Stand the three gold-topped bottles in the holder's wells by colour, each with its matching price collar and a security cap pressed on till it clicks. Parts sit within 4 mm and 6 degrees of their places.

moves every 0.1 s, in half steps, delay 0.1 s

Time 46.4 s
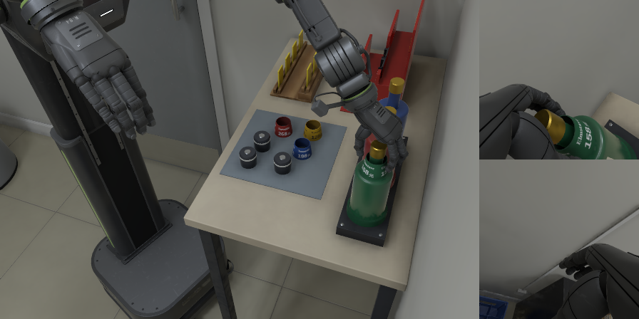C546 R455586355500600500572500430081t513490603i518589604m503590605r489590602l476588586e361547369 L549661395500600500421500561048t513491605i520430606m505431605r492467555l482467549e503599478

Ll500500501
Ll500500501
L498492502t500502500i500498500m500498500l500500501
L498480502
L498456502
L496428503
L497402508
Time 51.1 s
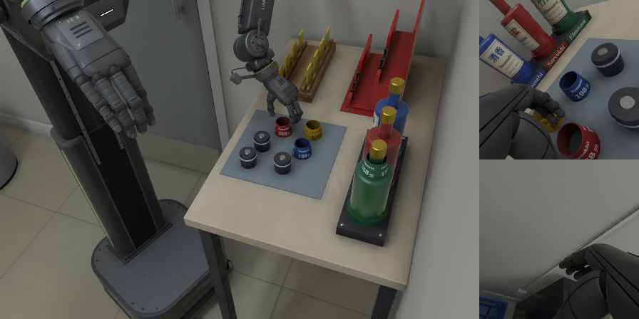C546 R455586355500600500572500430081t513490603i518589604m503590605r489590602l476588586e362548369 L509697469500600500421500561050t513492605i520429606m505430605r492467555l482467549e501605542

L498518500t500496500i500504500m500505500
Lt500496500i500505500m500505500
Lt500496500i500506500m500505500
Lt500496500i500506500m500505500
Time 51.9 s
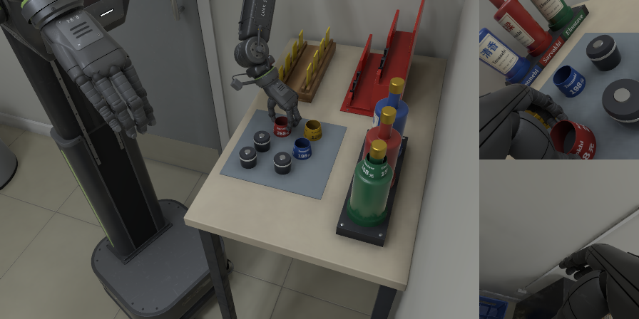C546 R455586355500600500572500430081t513490603i518589604m503590605r489590602l476588586e362548369 L509700469500600500421500561037t512488605i520438606m505438605r492467555l482467549e501608540

L502442500t501491499m500504499
L507416495t500491499i500505499m500505499r500500498l500500498
L522398483r500500498l500500498e499454520
L540392466t500490499i500506499m500506499r500500498
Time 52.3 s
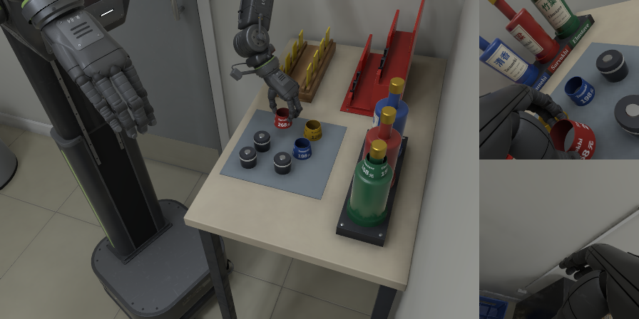C546 R455586355500600500572500430081t513490603i518589604m503590605r489590602l476588586e362548369 L510690468500600500421500561034t513485605i520438605m505439605r492466552l482467547e501604544

L558396451t501489498i499506499r500500498l500499498
L569402444t501488498r500500498
L574406439r500500498l500499498
L574406439m500506498r500499498
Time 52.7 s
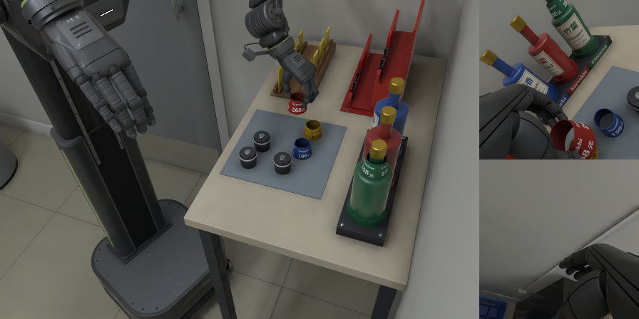C546 R455586355500600500572500430081t513490603i518589604m503590605r489590602l476588586e362548369 L520673460500600500421500561033t513485605i520439605m505439605r492467550l482466545e502597544

L574408437l500499498
L574408437e523472448
L575410433e524470440
L575412431r499499499e524468430
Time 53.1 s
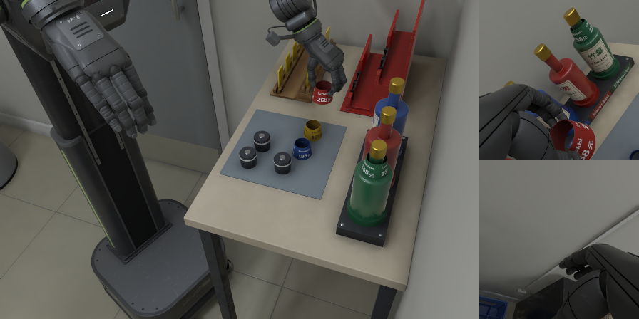C546 R455586355500600500572500430081t513490603i518589604m503590605r489590602l476588586e362548369 L534657449500600500421500561033t513485605i520439605m505439605r492466548l482465543e505593538

L574418425
L574422421
L573430415
L570442409
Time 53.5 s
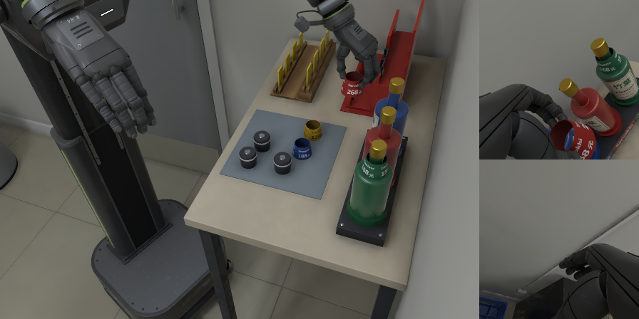C546 R455586355500600500572500430081t513490603i518589604m503590605r489590602l476588586e362547369 L547644436499600500421499561033t513485605i520439605m505439605r491465547l482465543e509588525

L561462406
L550484410e500496385
L531508433
L515520462
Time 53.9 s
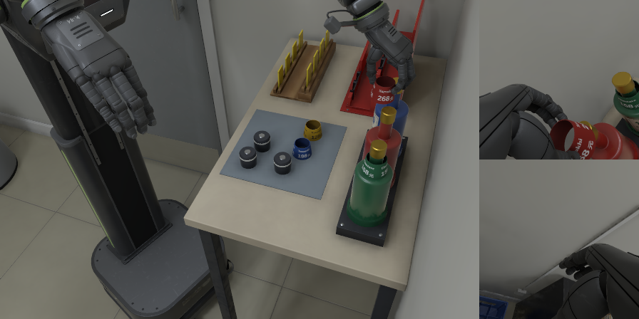C546 R455586355500600500572500430081t513490603i518589604m503590605r489590602l476588586e362547369 L557638421499600500421499561033t513485605i520439605m505439605r491465547l482465543e510586507

L504520487
hold
L499504504
hold
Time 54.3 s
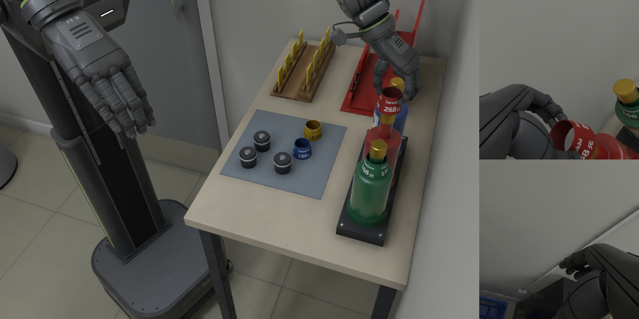C546 R455586355500600500572500430081t513490603i518589604m503590605r489590602l476588586e361547369 L559641417500600500421500561033t513485605i520439605m505439605r491465547l482465543e510587501

hold
hold
L498510500
L500522502
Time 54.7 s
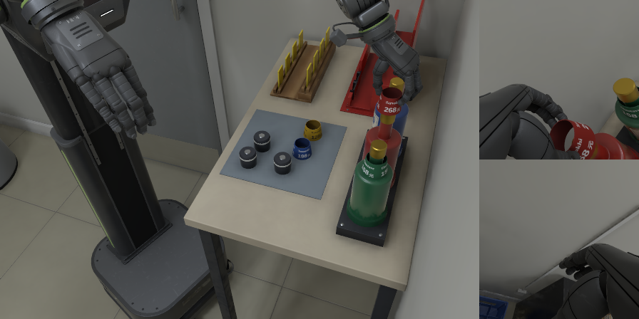C546 R455586355500600500572500430081t513490603i518589604m503590605r489590602l476588586e361548369 L559641417500600500421500561033t513485605i520439605m505439605r491465547l482465543e510587501

L500544502
L498562502
L498574502
L498574502
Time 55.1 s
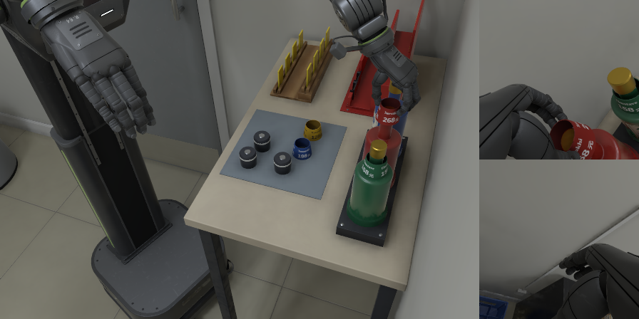C546 R455586355500600500572500430081t513490603i518589604m503590605r489590602l476588586e361548369 L559649417500600500421500561033t513485605i520439605m505439605r491465547l482465543e510590500

L496562503
L496544503t501491499i500504500m500505499r500499500
L496526503t500497500i500502500m500502500
Lt499500500i500500499m500499500r500501500
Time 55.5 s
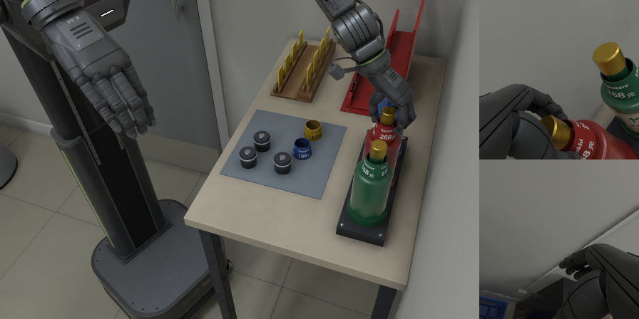C546 R455586355500600500572500430081t513490603i518589604m503590605r489590602l476588586e361548369 L559659417500600500421500561035t513486605i520438606m505439605r491464547l482465543e509596498

L496504501t500501500i500499500r500501500
Lt500501500i500498500m500498500
Lt500501500i500498500m500498500
L498500502t500505500i500495500m500493500r500500501l500501501
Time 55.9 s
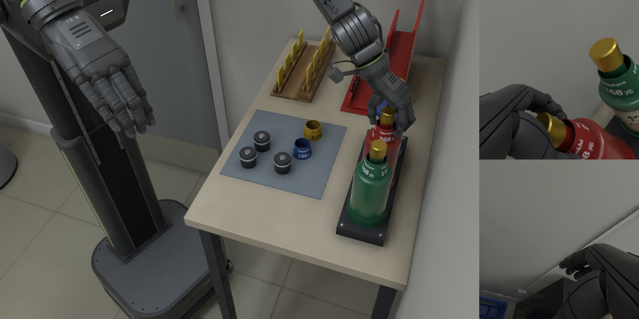C546 R455586355500600500572500430081t513490603i518589604m503590605r489590602l476588586e361548369 L559660417500600500421500561039t513488605i520436605m505437605r491465547l482465543e509597498

Li500495500
Lt500502500r500501505l500502504
Lr500501504l500501503
hold
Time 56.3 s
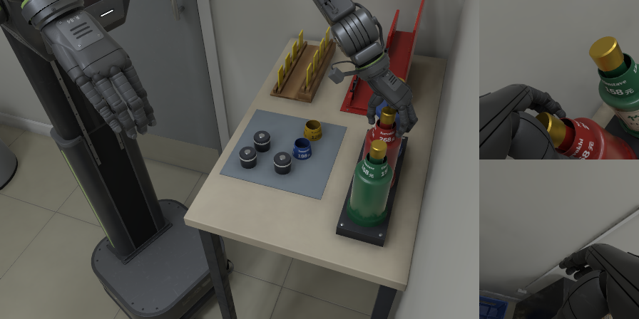C546 R455586355500600500572500430081t513490603i518589604m503590605r489590602l476588586e361548369 L559661417500600500421500561048t513492605i520431605m505430605r492466551l481467546e509597498

L496496503r500500502l501500504
hold
Lr500500502
L496498503r500500502
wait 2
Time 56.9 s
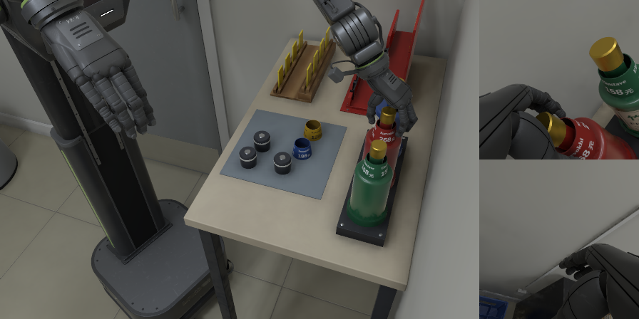C546 R455586355500600500572500430081t513490603i518589604m503590605r489590602l476588586e361548369 L559660418500600500421500561048t512491605i520431605m505430605r492466555l482467550e509597498

L496486503t500502500i500497500m500498500r500500501
L498470502
L498438502e503466504
L495412505
L482396517
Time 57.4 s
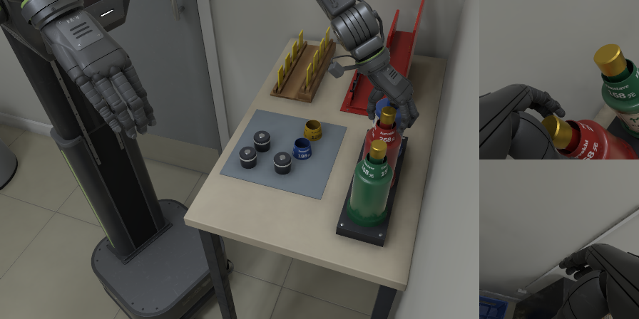C546 R455586355500600500572500430081t513490603i518589604m503590605r489590602l476588586e361547369 L559656418500600500421500561051t512493605i520429605m505429605r492466555l482467550e509595499

L466400533i500501500
L443440553
L423492568
L415546571
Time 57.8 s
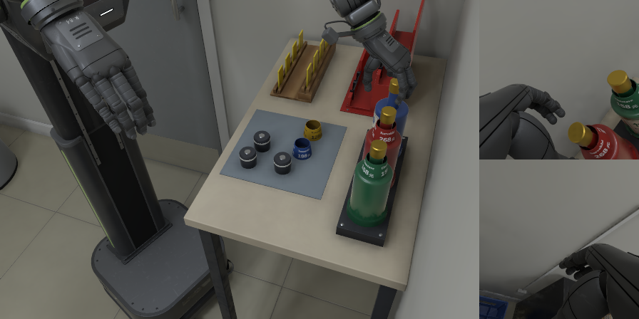C546 R455586355500600500572500430081t513490603i518589604m503590605r489590602l476588586e361547369 L555641422501600500420501561052t512493605i520429605m505429605r492466555l482467550e510587508

L419578566t500499500e495522565
L423598557
L426608551
L430612546
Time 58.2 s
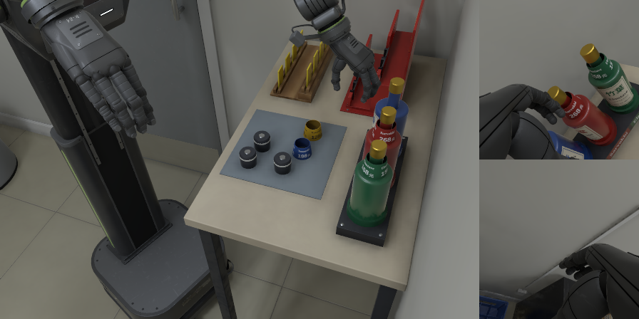C546 R455586355500600500572500430081t513490603i518589604m503590605r489590602l476588586e362548369 L542651433501600500420501561051t512493605i520429605m505429605r492466556l482467550e510590521

L434614544
L433614542
L437612541e493544507
L441606539
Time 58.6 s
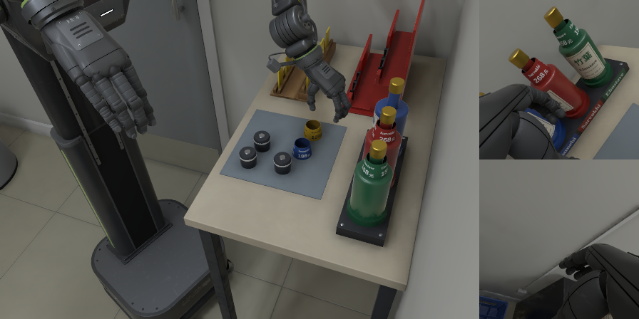C546 R455586355500600500572500430081t513490603i518589604m503590605r489590602l476588586e362548369 L530670441500600500421500561051t513492605i520429605m505429605r492466556l482467550e508598526

L446598534
L457576526
L470552518
L483526510
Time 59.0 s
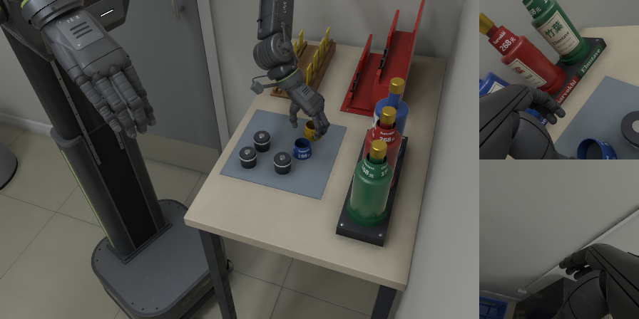C546 R455586355500600500572500430081t513490603i518589604m503590605r489590602l476588586e362548369 L521688446500600500421500561051t513492605i520429605m505429605r492466556l482467550e507605526

hold
hold
hold
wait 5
L500508500
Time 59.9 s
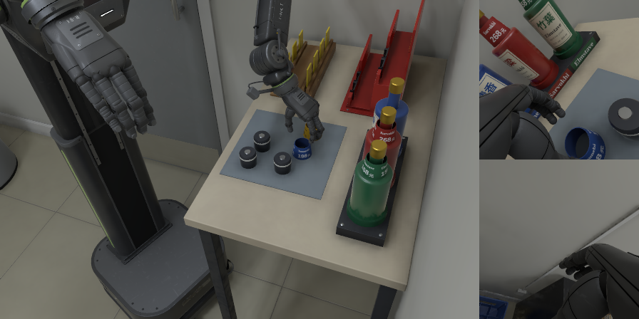C546 R455586355500600500572500430081t513490603i518589604m503590605r489590602l476588586e362548369 L520691448500600500421500561051t513492605i520429605m505429605r492466556l482467550e506607526

L500518500
L500534500
L500542500t500499500i500503500m500503500
L498542502t500496500i500505500m500505500
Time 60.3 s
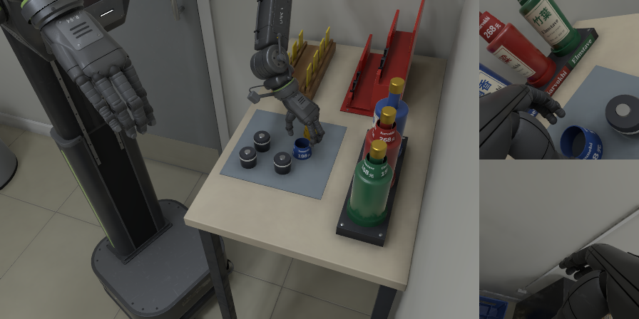C546 R455586355500600500572500430081t513490603i518589604m503590605r489590602l476588586e362548369 L520696447500600500421500561050t513492605i520430605m505429605r492466556l482467550e506610525

L498532502m500505500
L496518503t500496500i500505500m500505500
Lt500496500i500505500m500505500
L498502500t500496500i500505500m500505500
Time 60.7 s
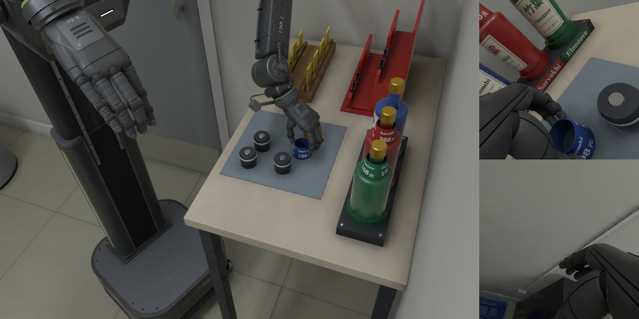C546 R455586355500600500572500430081t513490603i518589604m503590605r489590602l476588586e362548369 L520700448500600500421500561041t513488605i520435605m505435605r492466556l482467550e505612524

L498500500t500496500i500506500m500505500
Lt500498500i499501500m500501500
L498498500t500493499i499502499m500502499r500500499l500500499
L498488502t501488498i499504499m500504498r500500497l500500498e504488497
L498472502t501487498i499506499m500505498
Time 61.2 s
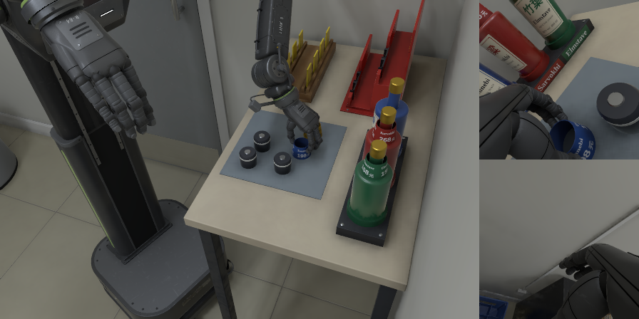C546 R455586355500600500572500430081t513490603i518589604m503590605r489590602l476588586e362548369 L520700447500600500421500561037t513487605i520438606m505437605r492466555l482467550e505612523

L500446502t501487498i499508499m500507499l501500498
L504420499m500507499r500500498l501500498
L516398500r500500498
L530386500r500500498l500500498
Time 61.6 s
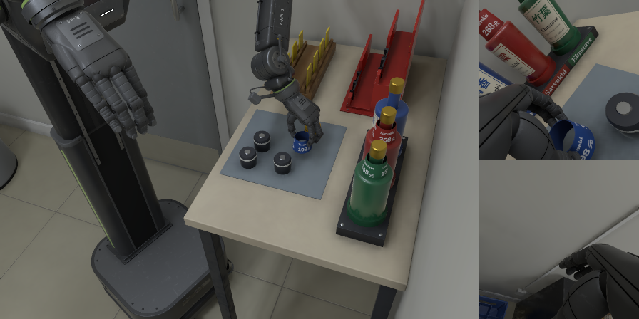C546 R455586355500600500572500430081t513490603i518589604m503590605r489590602l476588586e362547369 L520693448500600500421500561034t513485605i520439605m505438605r492466552l483467547e506608526

L548384499e505440521
L560386497i500506499r500500498l500500498
L566388497
L570390496
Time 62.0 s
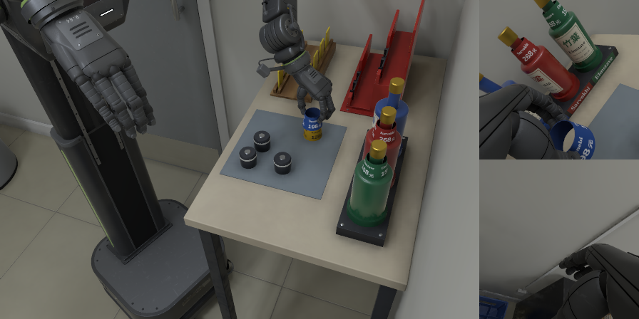C546 R455586355500600500572500430081t513490603i518589604m503590605r489590602l476588586e362548369 L528674447500600500421500561033t513485605i520440605m505439605r492467550l482467545e507598531

L572392496t500487498r500499498l500499499
L574392494
L578396493
L583400490
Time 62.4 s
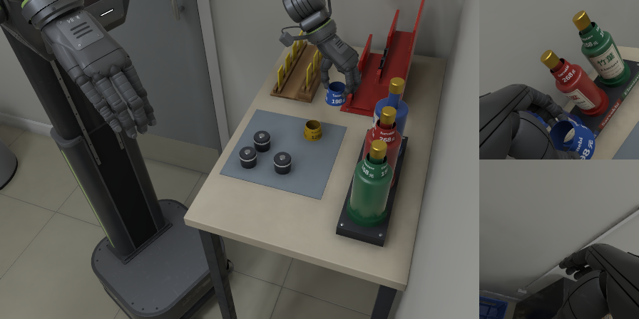C546 R455586355500600500572500430081t513490603i518589604m503590605r489590602l476588586e362548369 L540655446500600500421500561033t512485605i520440605m505439605r492466548l482466544e507591533

L591410485
L596424482e511474450
L596454478e513484437
L588484477e512496432
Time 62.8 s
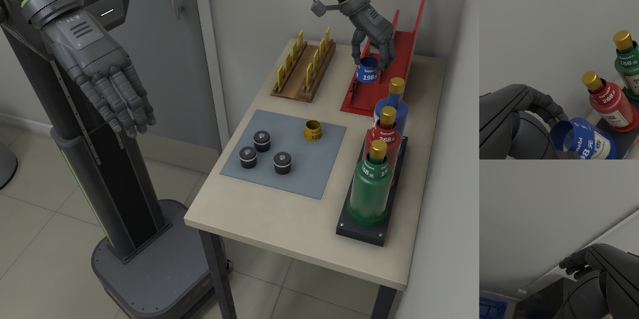C546 R455586355500600500572500430081t513490603i518589604m503590605r489590602l476588586e362548369 L558639443499600500421499561033t512485605i520440605m505439605r492466548l482466544e509586525

L560510481e510506442
L533522489
L510520497
hold
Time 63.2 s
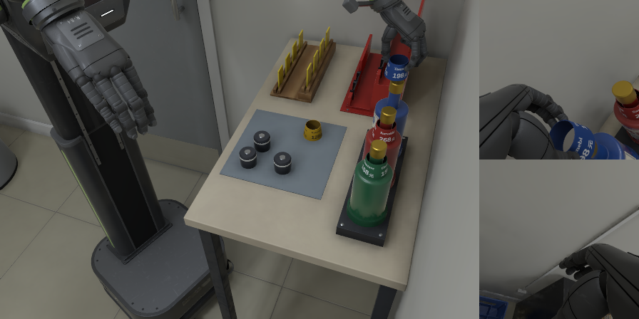C546 R455586355500600500572500430081t513490603i518589604m503590605r489590602l476588586e362548369 L568639440499600500421499561033t512485605i520440605m505439605r492466548l482466544e510586519

L496504503
hold
hold
hold
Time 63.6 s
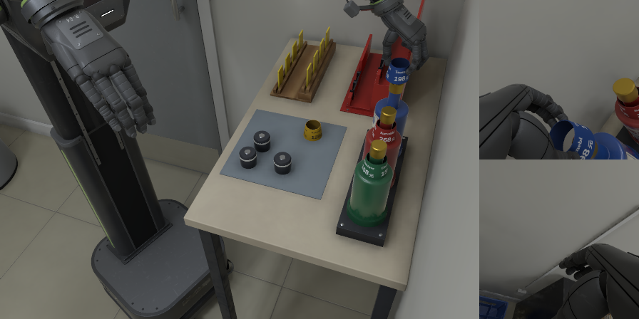C546 R455586355500600500572500430081t513490603i518589604m503590605r489590602l476588586e361548369 L569641441500600500421500561033t512485605i520440605m505439605r492466548l482466544e510587518

L498508498
L498522498
L498544500
L498562500
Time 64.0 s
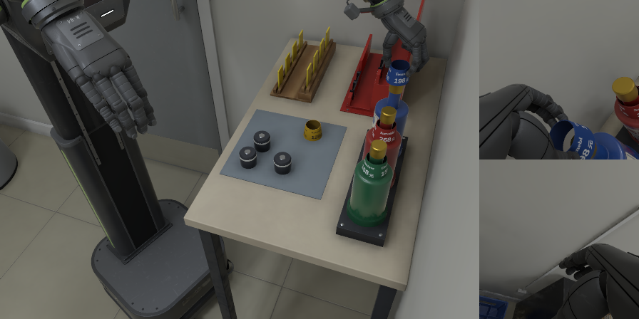C546 R455586355500600500572500430081t513490603i518589604m503590605r489590602l476588586e362548369 L569642440500600500421500561033t512485605i520440605m505439605r492466548l482466544e510588518

L498574502
L498574500t502488498r500499499l500499499
L498562500
L496544501t501491499i499504499m500504499r500499500
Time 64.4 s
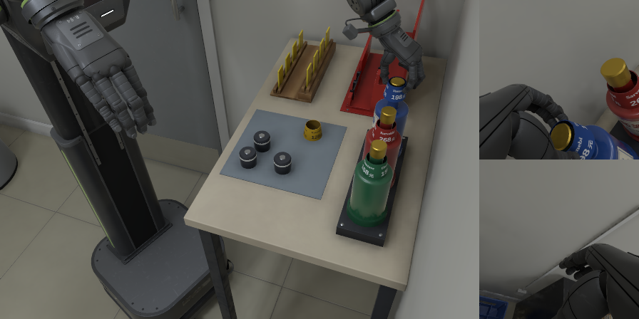C546 R455586355500600500572500430081t513490603i518589604m503590605r489590602l476588586e362548369 L569654440500600500421500561033t512485605i520440605m505439605r492466548l482465543e510592516

L496526503t500497500i500502500m500502500r500500501l500501500
L496512503t499500500i500499500m500499500r500501501l500501501
Lt499500500m500499500
Lt499501500i500498500m500498500
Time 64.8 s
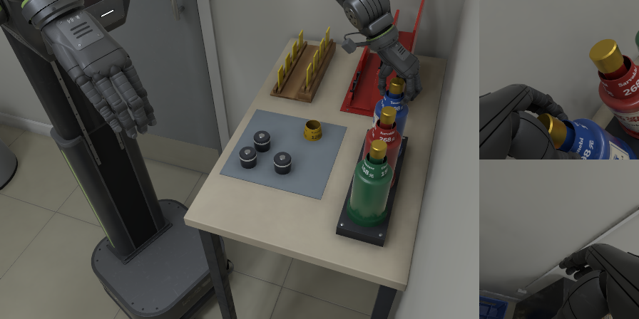C546 R455586355500600500572500430081t513490603i518589604m503590605r489590602l476588586e362548369 L569660440500600500421500561036t513487605i521439606m505438606r492465548l482466543e510595515

Lt500502500i500498500m500498500
Lt500505500i500493500m500494500r500500501l501500501
Lt500505500m500494500r500500502l501502502
Lt500502500r500499504l501501505
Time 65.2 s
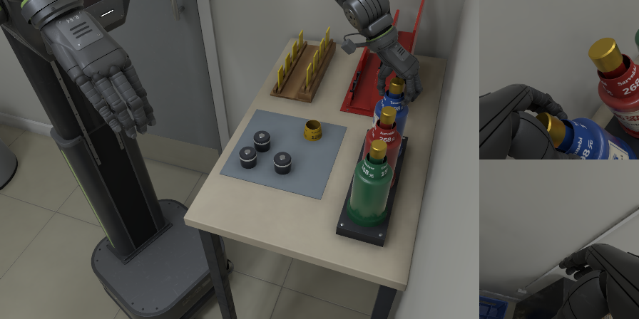C546 R455586355500600500572500430081t513490603i518589604m503590605r489590602l476588586e362548369 L569661440500600500421500561042t512489605i521435606m505434606r492466548l482466544e510595515

Li499498500r500500504l500501504
Lr500500502
L496496501r500500502l500500502
hold
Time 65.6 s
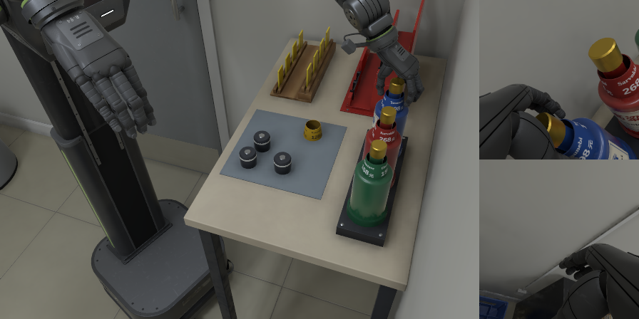C546 R455586355500600500572500430081t513490603i518589604m503590605r489590602l476588586e362548369 L569660440500600500421500561049t512492605i520430606m505430606r492466553l482467549e510595515

hold
Lr500500502l500500501
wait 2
L496486503t500501500i500498500m500498500
L496472503
L496444501e502472502
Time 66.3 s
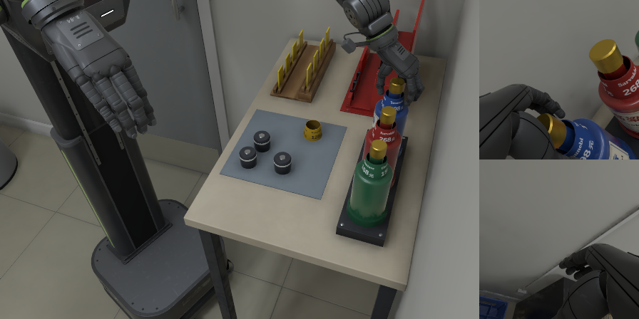C546 R455586355500600500572500430081t513490603i518589604m503590605r489590602l476588586e362548369 L569659440500600500421500561050t512492605i520429606m505429606r492466555l482467550e510595515

L492420501
L480402499
L460404500
L429444498
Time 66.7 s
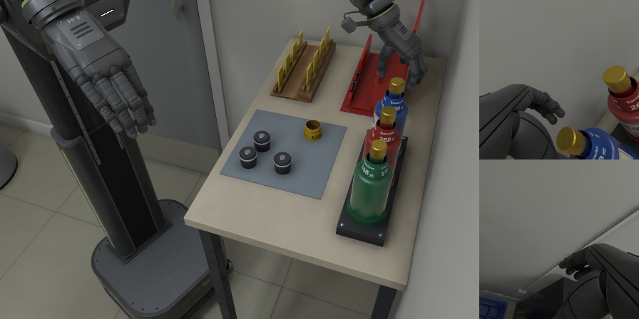C546 R455586355500600500572500430081t513490603i518589604m503590605r489590602l476588586e362547369 L567646440500600500421500561051t512492605i520428606m505428606r492466555l482467550e510590518

L404496495
L392542495
L392568493
L394580493
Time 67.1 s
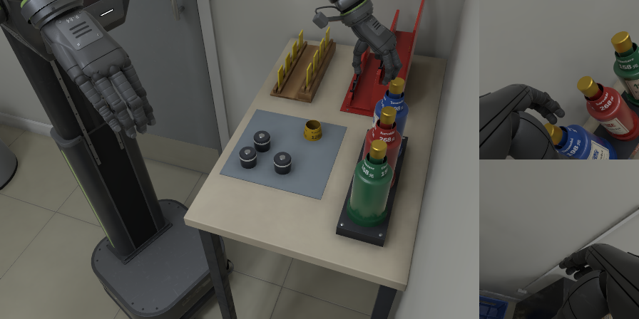C546 R455586355500600500572500430081t513490603i518589604m503590605r489590602l476588586e362548369 L552646439501600500420501561051t512492605i520428606m505428606r492466555l482467550e509588524

L398586492e501528492
L402590492e502530484
L404592491
L406592493
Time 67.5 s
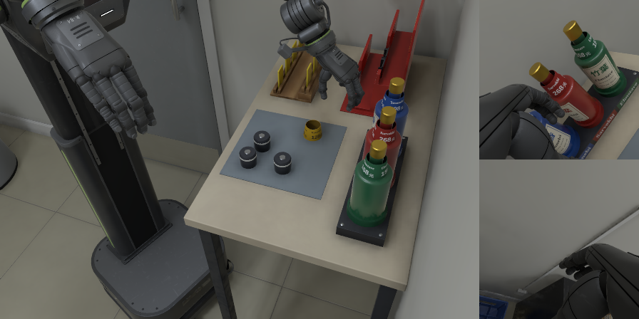C546 R455586355500600500572500430081t513490603i518589604m503590605r489590602l476588586e362548369 L536661438501600500420500561051t512492605i520428606m505428606r492466555l482467550e509592525

L406594493
L408594493
L410592493
L416586494e494550460
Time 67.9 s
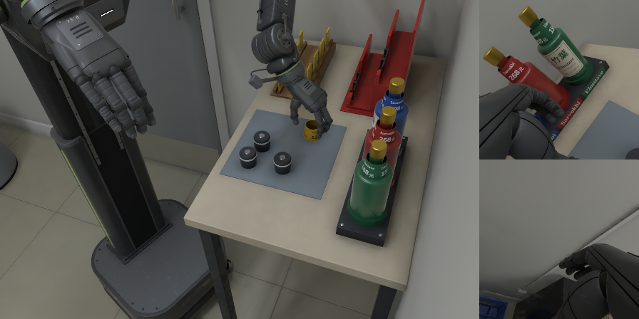C546 R455586355500600500572500430081t513490603i518589604m503590605r489590602l476588586e362548369 L520677437500600500420500561051t512492605i520428606m505428606r492466555l482467550e509600521

L424578495
L441560496
L457540498
L478520499
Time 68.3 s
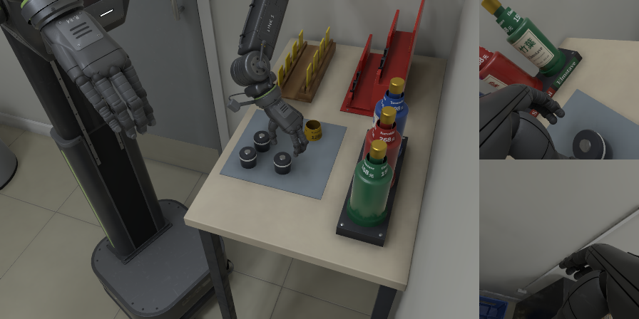C546 R455586355500600500572500430081t513490603i518589604m503590605r489590602l476588586e362548369 L508690435500600500421500561051t512492605i520428606m505428606r492466555l482467550e507609515

hold
hold
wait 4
L500500502
hold
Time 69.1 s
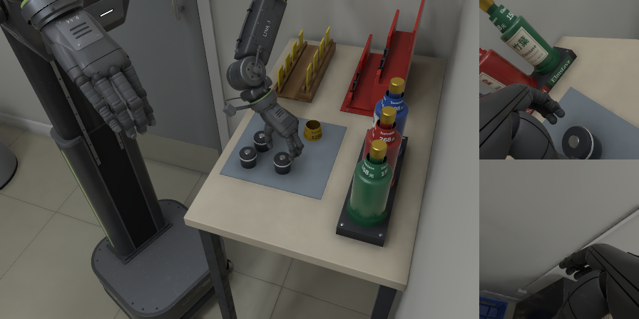C546 R455586355500600500572500430081t513490603i518589604m503590605r489590602l476588586e362548369 L507692435500600500421500561051t512492605i520428606m505428606r492466555l482467550e507611514

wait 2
L498506500
L498516502
L498532502
L498544502t500499500i500502500m500503500
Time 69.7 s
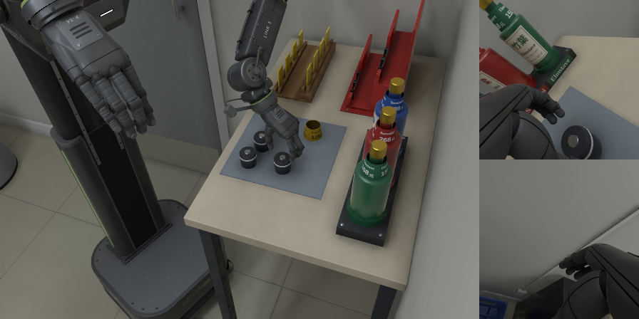C546 R455586355500600500572500430081t513490603i518589604m503590605r489590602l476588586e362548369 L507693435500600500421500561051t512492605i520428606m505428606r492466555l482467550e507612513

L498544502t500497500i500504500m500505500
L498532500m500505500
L498518500t500497500i500504500m500506500
Lt500497500i500505500m500506500
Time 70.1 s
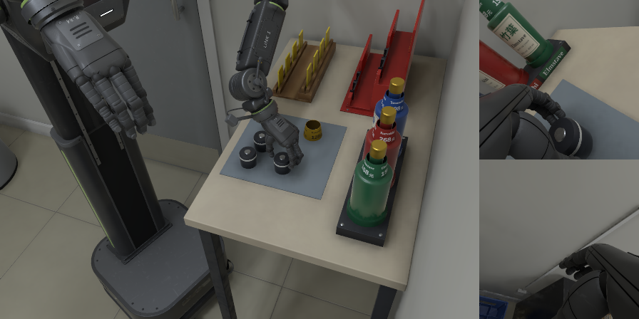C546 R455586355500600500572500430081t513490603i518589604m503590605r489590602l476588586e362548369 L507700435500600500421500561046t512490605i520431606m505432606r492466555l482467550e505616512

Lt500497500i500505500m500506500
Lt500496500i500506500m500503500
Lt500501499i500506499m500500499
L498498502i500507499
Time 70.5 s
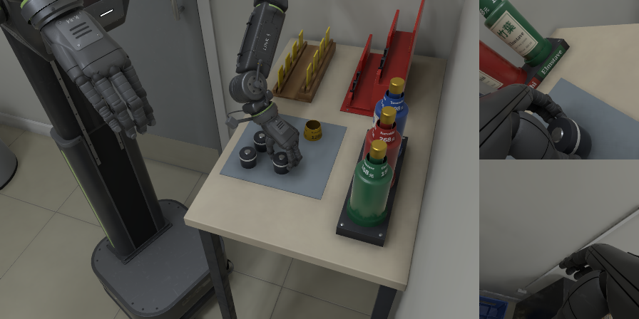C546 R455586355500600500572500430081t513490603i518589604m503590605r489590602l476588586e362548369 L507701435500600500421500561039t512489605i520437606m505437606r492466555l482467550e505616511

L498486502t501484497i499508498m500509497r500500499l500500499
L500470502t503467492i499513497m500516495r499500497l501500498e508478499
L502440500t503470493i499511497m500513496
L507412495t503471493i499513497m500513496l501500498
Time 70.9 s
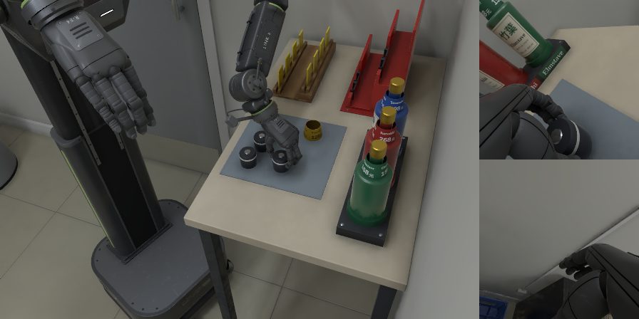C546 R455586355500600500572500430081t513490603i518589604m503590605r489590602l476588586e362548369 L507699435500600500421500561035t512488604i520440605m505440605r492466554l482467549e506615512

L520392483t503469491i498514496m499515495r500500498l501500498
L536384471t504465489i498516495m499517494r500500498
L553384458t504462486i497518494m499519492r500500498l500500498e514438486
L559388449t505459483i497520493m500521491r500500498l500500498
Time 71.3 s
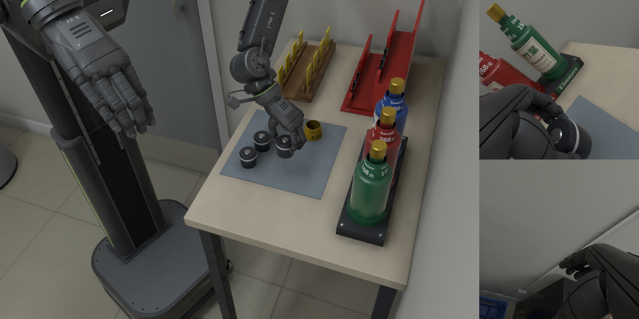C546 R455586355500600500572500430081t513490603i518589604m503590605r489590602l476588586e362548369 L510683433500600500420500561035t513487604i520440605m505439605r491466552l483467547e508606514

L565392444r500500498
L567394444r500499498l500500498
L568396442r500499498l500499498
L570396441
